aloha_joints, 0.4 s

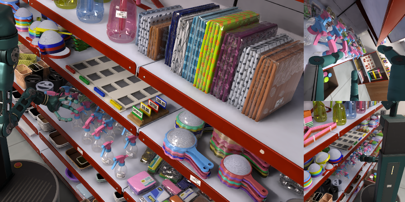R joints -93 -23 122 -54 -67 138, 296 210 215, 98 -7 -19, 4 -87 50, 86, tips 0 -41 152, 63 37 152, -35 20 153. Torso joints 527. Base. Camera 940 -1126 1315, -14 82 -56, 96 25 12
[-1.617, -0.397, 2.130, -0.950, -1.168, 2.409, 0.58, 0.000, -0.041, 0.152, 0.063, 0.037, 0.152, -0.035, 0.020, 0.153, 0.527, 0.000, 0.000, 0.000]

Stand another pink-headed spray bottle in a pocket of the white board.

[-1.527, -0.409, 1.835, -0.980, -0.779, 2.538, 0.58, 0.000, -0.041, 0.152, 0.064, 0.036, 0.152, -0.035, 0.020, 0.153, 0.527, 0.000, 0.000, 0.000]
